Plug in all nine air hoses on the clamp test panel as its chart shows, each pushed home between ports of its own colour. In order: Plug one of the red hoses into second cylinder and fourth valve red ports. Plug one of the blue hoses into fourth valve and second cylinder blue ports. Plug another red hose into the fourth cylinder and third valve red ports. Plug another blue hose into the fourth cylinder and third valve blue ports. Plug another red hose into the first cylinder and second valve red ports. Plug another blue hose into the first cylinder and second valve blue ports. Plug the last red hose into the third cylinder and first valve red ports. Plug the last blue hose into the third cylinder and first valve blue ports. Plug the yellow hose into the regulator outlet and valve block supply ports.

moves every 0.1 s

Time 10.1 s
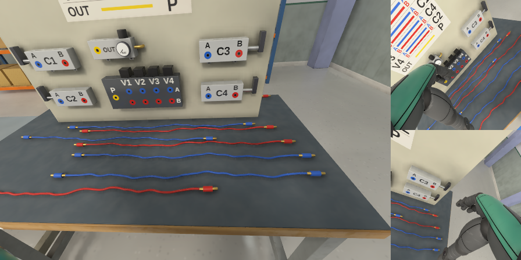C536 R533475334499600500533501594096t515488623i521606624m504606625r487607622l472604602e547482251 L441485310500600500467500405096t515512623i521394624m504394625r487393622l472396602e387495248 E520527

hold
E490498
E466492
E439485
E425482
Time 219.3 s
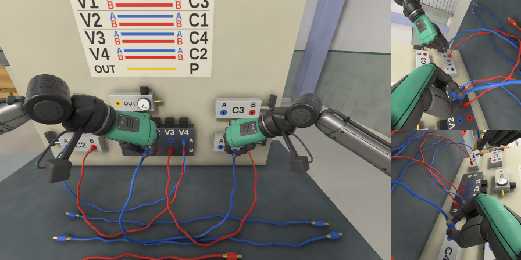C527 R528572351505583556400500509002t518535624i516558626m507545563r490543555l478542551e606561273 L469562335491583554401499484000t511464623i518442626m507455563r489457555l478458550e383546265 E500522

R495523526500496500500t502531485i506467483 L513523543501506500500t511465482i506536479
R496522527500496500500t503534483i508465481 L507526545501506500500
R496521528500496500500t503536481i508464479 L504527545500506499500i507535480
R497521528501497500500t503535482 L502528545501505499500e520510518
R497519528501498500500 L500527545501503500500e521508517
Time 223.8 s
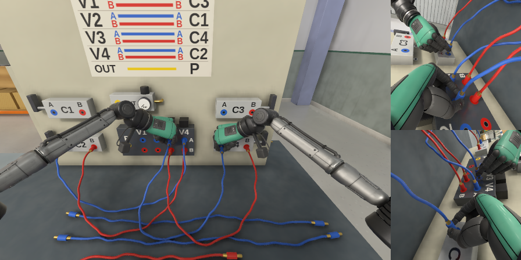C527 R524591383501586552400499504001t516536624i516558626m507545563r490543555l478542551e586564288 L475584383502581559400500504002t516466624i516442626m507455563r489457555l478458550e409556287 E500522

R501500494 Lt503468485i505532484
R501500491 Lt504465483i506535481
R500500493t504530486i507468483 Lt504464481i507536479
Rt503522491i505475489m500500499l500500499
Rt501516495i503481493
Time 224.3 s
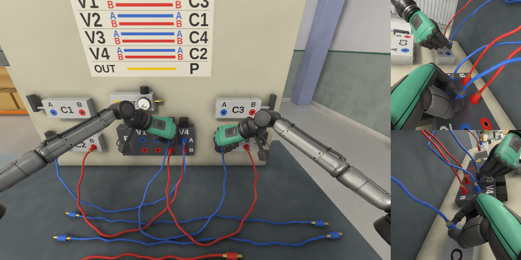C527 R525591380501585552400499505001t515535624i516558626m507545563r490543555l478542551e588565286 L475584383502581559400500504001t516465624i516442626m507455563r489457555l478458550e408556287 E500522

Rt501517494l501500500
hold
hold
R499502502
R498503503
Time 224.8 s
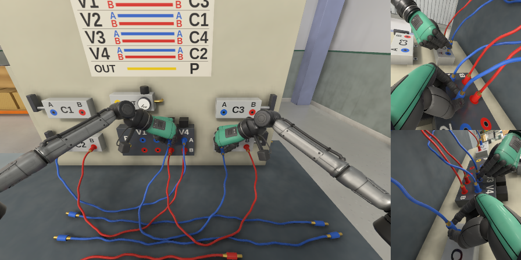C527 R525592380501586552400499505002t514534624i516557626m507545562r490543555l478542550e588565286 L475584383502581559400500504001t516464624i516442626m507455563r489457555l478458550e408556287 E500522

R498502504
R500500505
R500500506
R500500506
hold
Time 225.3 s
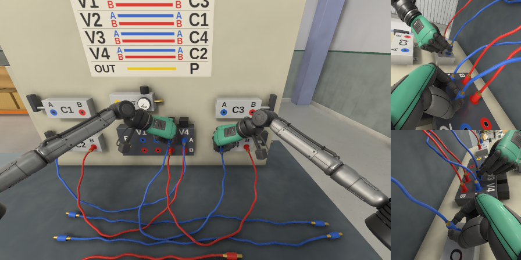C527 R524592383501586552400499504002t514534624i516557626m507545562r490543555l478542550e585565287 L475584383502581559400500504001t516464624i516442626m507455563r489457555l478458550e408556287 E500522

hold
hold
hold
Rt503518494i503482493m500500501
R500500501499500500500
R502499504495498500500 L499500503
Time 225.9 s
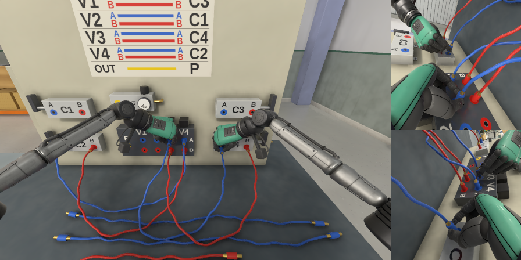C527 R524592383501586552400499505002t514534624i516558626m507545562r490543555l478542550e585565287 L475584383502581559400500504001t516464624i516442626m507455563r489457555l478458550e408556287 E500522

R503497507492496500500 L498501505499500500500
R502498508494497500500t503520493i504480492 L498501506
R502500508t503524490i505476489 L499501507
Rt502527489i504473487 L499501507500500500500
R501501505500500500500t502530486i503470484
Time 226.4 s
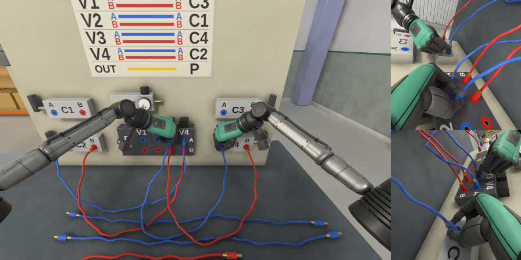C527 R525592385499590545400499501002t516535624i517557626m507545563r490543555l478542550e580561291 L474584384502581558400500504001t516464624i516442626m507455563r489457555l478458550e410556288 E500522

Rt504533484i506467482
Rt505536482i507464479
hold
hold
hold
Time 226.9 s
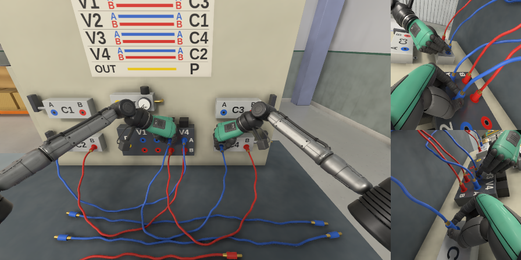C527 R524592385499590544400499500001t515535624i516557626m507545563r490543555l478542550e580561291 L474584384503581558400500504001t516464624i516442626m507455563r489457555l478458550e410556288 E500522

R501501502t502519493i503481492 L499501503t501481493i503520492
R501501501t500501500i501500500 L499501502t500499500i500501500
Rt500499500i500501500 Lt500501500i500499500
R501501501t500498500i500501500 Lt500501500i500499500
Rt500498499i500501499 Lt500502499i500499499
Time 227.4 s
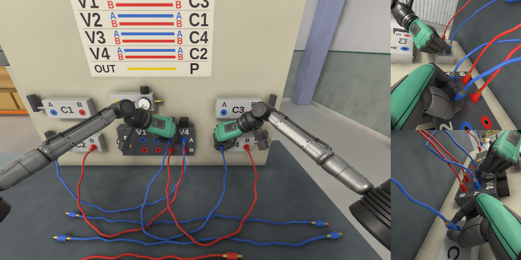C527 R525592385499590545400499501004t515533624i516560626m507545563r490543555l478542550e580561291 L474584384503581558400500504004t516466624i516440627m507455563r489457555l478458550e410556288 E500522

R501501500t500498499i500501499 L500500500t500502499i500498499
R501502495504500500500t500495500i499506499m500498503r500498504l500498503 L501501495499499500500t499506500i499494499m500502503r500502504l500500502
R500503489507499500500t500497500i499506499m500499504l500499503 L501502489499498500500t500505501m500501504l500501504
R500504485509499500500t500498501i499504500m500499507r500498507l501498506 L501502486498497500500t500503501i499497500m499501508r501502507l501502504
R500503485508499500500i500501500r500500504l500499504e522508485 L501502487i500501500m499499505r500500504l501503506
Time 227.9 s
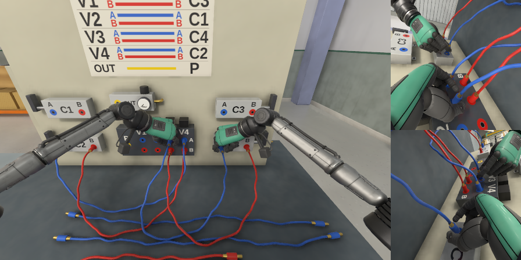C527 R525593381499585552400499500011t515529624i515566625m507544567r490541560l478540554e586565286 L474585380501582557400500501012t515472624i515433625m507456567r490459560l478459554e407557286 E500522

R500502490505500500500i500499500r500500504 L501501492499499500500t500499500m500500503r500500504l501502504
R500500497502500500500m499500502r500500502l500500502 L500501497m500500502r500500502l501501504
Rm499500502r500500502 Lm500500502r500500502
Ri500499500r500500502l501500502 L500500500m500500502r500500502
Rt500503500i500498500m500500503r500499502l501500502 Lt500498500i500503500m500500503r500501502
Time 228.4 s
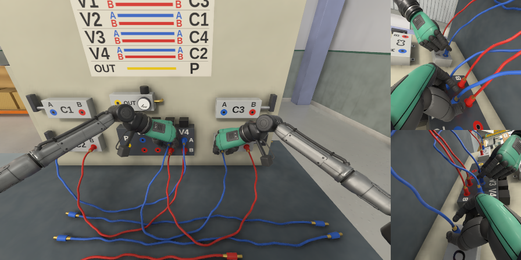C527 R525593379499583556400499500011t515529625i515566625m506543571r490541565l478540558e590566284 L475586378501583556400500501010t515471624i515435625m506456572r490459565l479461559e406557285 E500522

R500498500t500506500i500496500m500500503 L500498500t500496500i500505500
R500497501i500496500 L500497501i500505500
Rt500505500i500496500 Lt499496500i500506500
Rt500505500i501496500 Lt500497500i501506500
Rt500505500i501495500 Lt500497500i501506500
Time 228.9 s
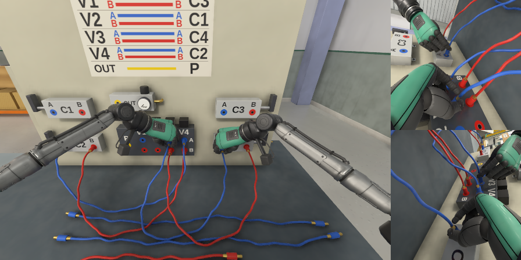C527 R525593379499583556400499500001t515536625i516561625m506543574r490540566l479539559e590566284 L475585379501583556400500501001t515466624i516443626m506456574r490460566l479461559e406557285 E500522

Rt500505500 Lt500496500i501506500
R500499500t500500499i500495500 L500499500t500500499i500502499
R499499501t501508497i501493498 L501499501t501485495i502516493m500500499r500500499l500500499
R500500505t502524491i504478491m500500497r500500497l500500498 L500500505t503471488i506531485m500500497r500500497l500500497
R502501508t504536482i507468482 L498501508t505461481i508537477
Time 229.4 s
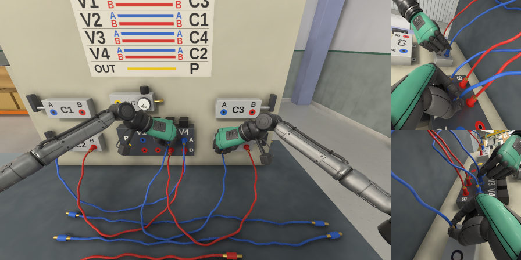C527 R525593380499583556400499499000t516538624i516556625m506543574r490540565l479540559e589566285 L475585379501583556400500501000t515465624i516447626m506456573r490460565l479461558e407557286 E500522

R503501511t504538480i507465480m500500497r500500497l501500497 L497501511500499500500m500500497r500500497e505496504
R503503515m500500497r500500497 L496503515m500500497r500500497l501499498
R503504517m500500497r500500497l501500498 L496504517m500500497l501499498
R503504518i507465479m500500497r500500497l500500498 L496504518i508538477m500500497r500500497l501499498
R503505517m500500497r500500497l500500498 Lm500500497r500500497l500500498
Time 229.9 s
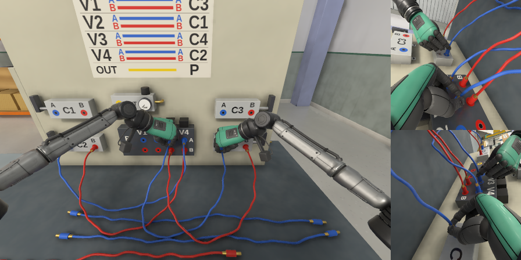C527 R525592384499583555400499499000t517540624i517557626m506544569r490540561l479540555e586565289 L474585383500583555400500501000t517463624i517447626m506456568r490460561l479460555e409556290 E500522

L496505517
Rm500500497r500501497l500501498 Lm500500497r500499497l500500498
hold
Rm500500497l500501498
L495505518m500499498r500499499l500499499
Rm500501498r499501499l500501499 L495506519
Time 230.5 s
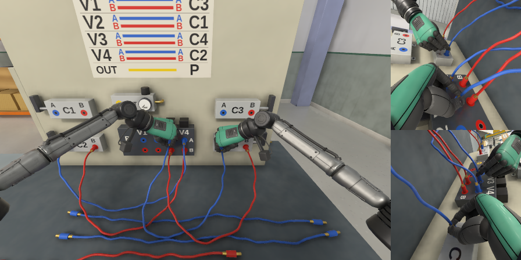C527 R525592384499583556400499499000t517540624i517557625m506544564r491541557l479541552e586565289 L475585383501584555400500501000t518463624i517446626m507456564r490459557l479459552e409556290 E500522

L496506519
L497505519r499499499l500499499
Rr500502499 L496504519
L495503519
L494504519
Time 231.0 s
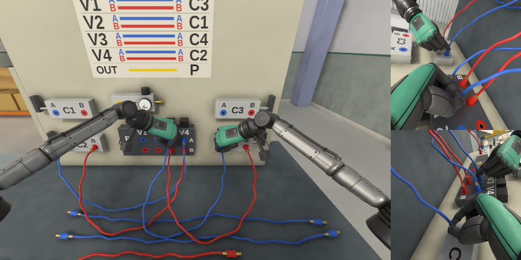C527 R525592384499583556400499499000t517540624i517557625m506545563r490543556l478542551e586565289 L475585383501584555400500501000t519463624i517446626m506455563r490458556l478458551e410556290 E500522

L493505518
L495507516
L495506515
L496506515
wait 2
R502505508 L497505509
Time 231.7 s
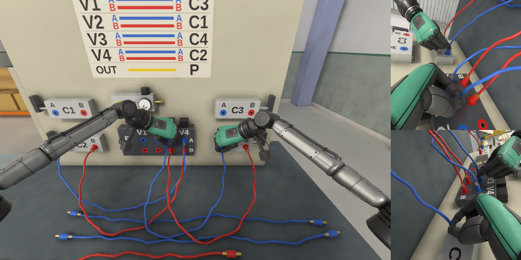C527 R525592384498583556400499499000t517540624i517557625m506545563r490543556l478542551e586565289 L475585384501583555400500501000t518463624i517446626m506455563r490458556l478458551e410556290 E500522

R501503503 L498503503
R500502499 L499502499
R499502497500500500500 L500501496
R499501497
L500501498
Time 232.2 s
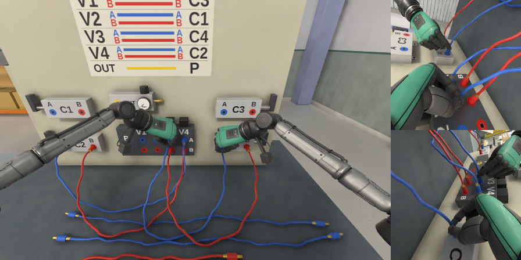C527 R525592380499583556400499499000t516540624i516556625m506545563r490543556l478542551e589566285 L475585380500583556400500500000t517462624i516446626m507455563r490458556l478458551e407556286 E500522

hold
hold
Rt504533482i507469482m500500501r500500501 Lt503467484i507535480m500500501r500499501l500501501
R499500499t501517492i503483492m500499505r500499502l500500501 L500499499t501483493i504518491m500502503r500502502l501502502
R500495497t499496499i500501499m500499509r500499505l501498505 L500495497t499501499i500497498m500500506r500501506l501501505
R500490494500501500500t499489500i499508500m500499506r500498505l501498507 L498488493t499508500i499490499m500501506r500502509l501502505
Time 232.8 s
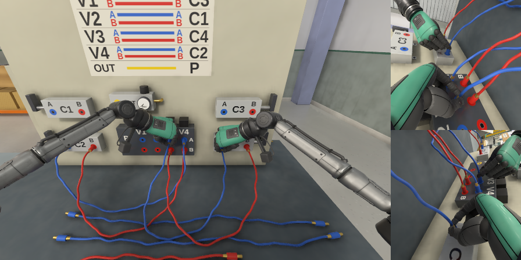C527 R525591380499583556400499499000t515538624i516558625m506544570r490542559l479540554e589565284 L475584379500583556400500500000t515464624i516444625m507456567r490459560l478460554e407555286 E500522

R499485492500505500500t499488500i499508500r500499504 L492479488t499510500i499489499m500500505
R500484492501510500500m500500502l500499504 L483473484501499500500t500508501m500500502l500500502
R500485492501514499500t500497500i500503500m500500502r500500502 L468482483500492500500t500503501i500497501m500500502l500500502e472489482
R499486493500517499500m500500502r500500502 L456495484500485500500m500500502r500500501
R500486492500519500500m500500502r500500502 L449505486500482501500l500500502
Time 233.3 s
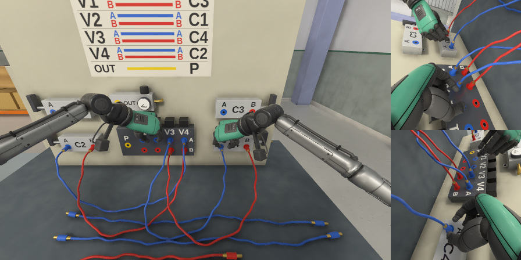C527 R525584377511582556402500519011t515528624i515565625m506544573r490541563l479539560e592563284 L462576373493582556401500489011t515472625i515434626m507457571r490460566l478461558e395552278 E500522

R501488490501519500500r500500502 L448510487501481501500m500500502
R504493488501519499500 L449510486501481500500m500500502l501500501
R506497487501519499500r500499501 L449509485501481500500
R506502487500519500500r500499501 L449506485500481501500
R506506488500519500500e502500498 L449504485500480501500
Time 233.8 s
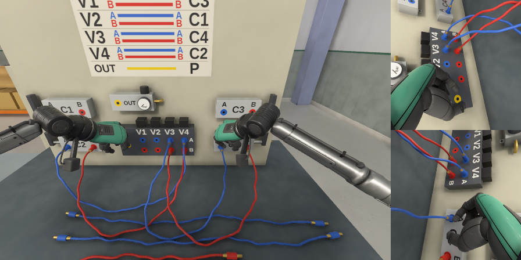C527 R528582370531582548416500554011t515529624i515565625m506543574r490540566l479539560e595563282 L431581364472582551412500452011t515472625i516435626m507457574r490460566l479461559e381551261 E500522

R506506488501519499500 L449502485501480501500
R507504487501519499500 L449502484501481500500
R506504486500519499500 L448501484500481500500
R506501487501519499500 L448500484500481501500
R506500487501519499500 L448502485501481501500
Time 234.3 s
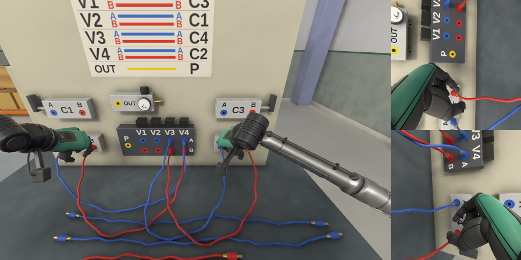C527 R533584363547581536440499580011t515529624i515565625m506543574r490540566l479539560e594564282 L403582355456581539434500425011t515472625i516435626m507457574r490460566l479461559e374547244 E500522

R506499486500518499500 L449504485501481501500
R506499486500518499500 L449507486500480501500
R507500487500519499500 L449510487500480501500
R507501487500519499500 L449516489501481501500
R508502487500519499500 L450520491501481501500
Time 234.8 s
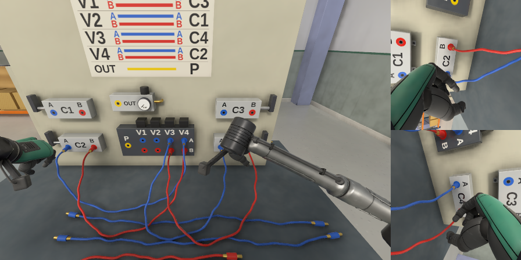C527 R537584356556580520467499594011t515529624i515565625m506543574r490540566l479539560e590566284 L378587349445580524462501408011t515472625i516435626m507457574r490460566l479461559e371543234 E500522

R507503487501519499500 L451522492501481500500
R507504488500519499500 L452523493501481500500
R506505490500517499500 L456520493501483501500
R506506491500514499500e493500504 L462517493500485501500
R504505493500511499500e496496504 L471511494500488501500
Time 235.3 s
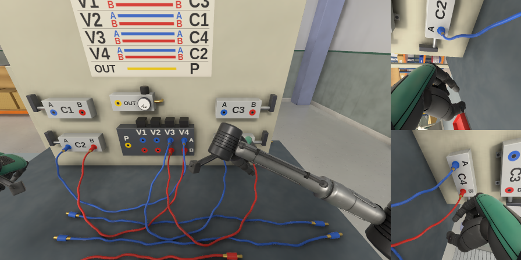C527 R540586349560580503498498600011t515529624i515565625m506543574r490540566l479539560e585567286 L354598344440580506493502400011t515472625i516435626m507457574r490460566l479461559e372544234 E500522

R503503496500508499500e498493504 L480506495500492501500
R502501498500504500500e499494503 L490501497
hold
hold
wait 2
L500500500
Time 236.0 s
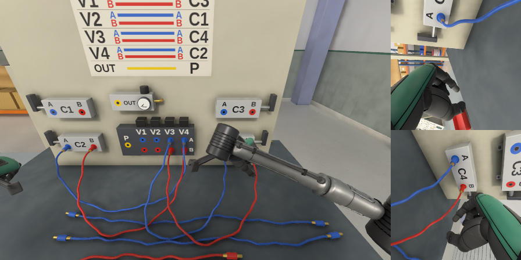C527 R541587348561579498505498600011t515529624i515565625m506543574r490540566l479539560e585565287 L348599342439579501500502400011t515472625i516435626m507457574r490460566l479461559e372545234 E500522

B497501500
B490505500
B479510500
L498499496501499500500 B468514501
B460518501
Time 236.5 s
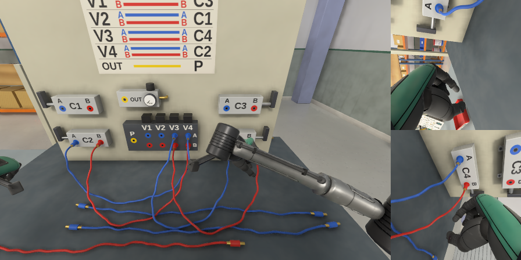C527 R541587347561580498505499600011t515529624i515565625m506543574r490540566l479539560e585565286 L348599342439579501501502400011t515472625i516435626m507457574r490460566l479461559e371545233 E500522

L499498496 B455521501
B452522500
B453521500
B456519501
B463517501
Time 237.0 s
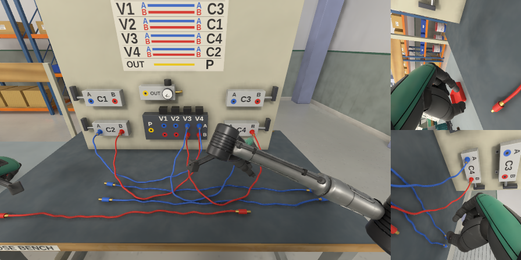C527 R541587348561579498505498600011t515529624i515565625m506543574r490540566l479539560e586565290 L348599343439579501501502400011t515472625i516435626m507457574r490460566l479461559e373545237 E500522

B471513500
B482508500
hold
hold
hold
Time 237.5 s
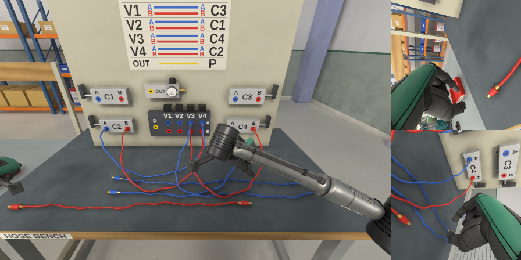C527 R541587348561579498505498600011t515529624i515565625m506543574r490540566l479539560e585565287 L348599342439579501501502400011t515472625i516435626m507457574r490460566l479461559e372545235 E500522

hold
hold
hold
hold
hold
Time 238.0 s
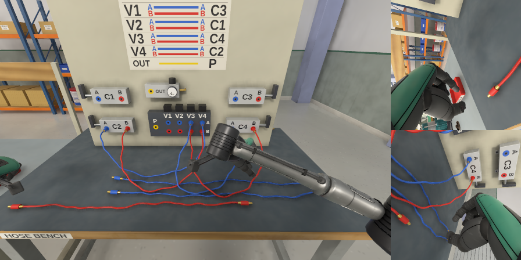C527 R541587348561579498505498600011t515529624i515565625m506543574r490540566l479539560e585565287 L348599343439579501501502400011t515472625i516435626m507457574r490460566l479461559e372545235 E500522

R500510500 L502501502
R498520498 L503503502
R498530498 L502510502
R498535498 L501517501
R499535499 L501519501500501500500
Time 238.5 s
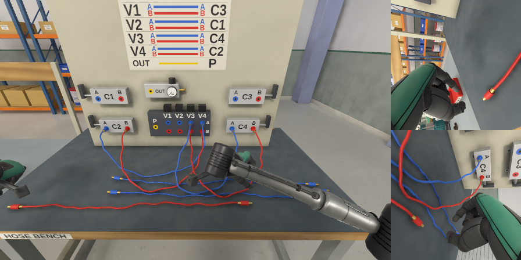C527 R540598347561579498505498600011t515529624i515565625m506543574r490540566l479539560e585570285 L349603343439579501501502400011t515472625i516435626m507457574r490460566l479461559e372546236 E500522

R499531500500501500500 L500517500
R500523499 L500512500
R500516499 L500508500
R500508500
L501501499
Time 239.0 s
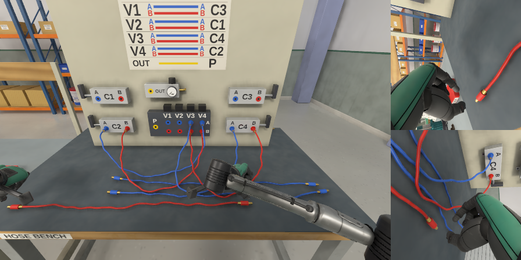C527 R540609347561579497507498600011t515529624i515565625m506543574r490540566l479539560e584574283 L349609343439579502500502400011t515472625i516435626m507457574r490460566l479461559e372548237 E500522

hold
L500500500
R500501499 L499501500
R500510499500498500500e503500498 L499510499
R499520498500497500500 L499520497499500500500
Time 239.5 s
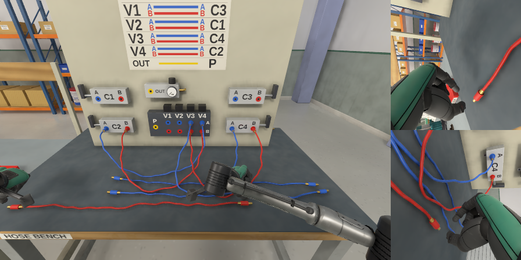C527 R540611347561579498505498600011t515529624i515565625m506543574r490540566l479539560e585575283 L349611343439579502500502400011t515472625i516435626m507457574r490460566l479461559e372548237 E500522

R499526498501497500500 L499528498
R500528499 L499530499
R500521500 L500523500
R500512500 L500513499
hold
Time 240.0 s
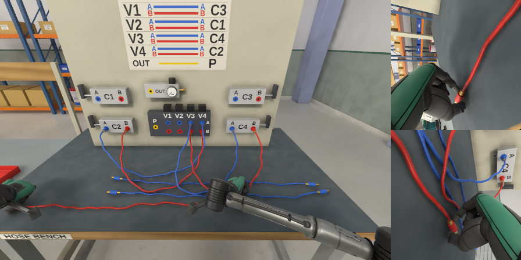C527 R540623347561579500503498600011t515529624i515565625m506543574r490540566l479539560e584578281 L348623343439579501500501400011t515471625i516435626m507457574r490460566l479461559e373552239 E500522

L500501499
R500500500i500499500
L500501500
hold
Rt501500501
R500501500
R500503500 Li499500499
R501504500
